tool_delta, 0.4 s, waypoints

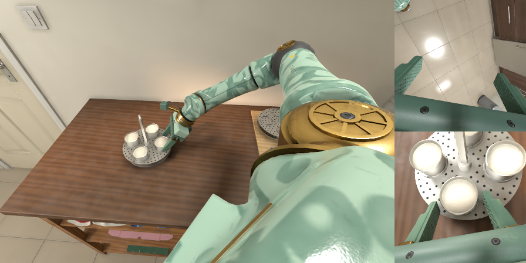R -122 535 472, -60 79 -7, -12 0 99, 66. L -373 283 -64, -13 86 -50, -56 -48 -68, 110. Base. Head -53 46. Camera 611, 0 72 70, 100 0 0

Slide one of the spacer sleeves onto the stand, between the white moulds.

R454499455511500487468 L500500500
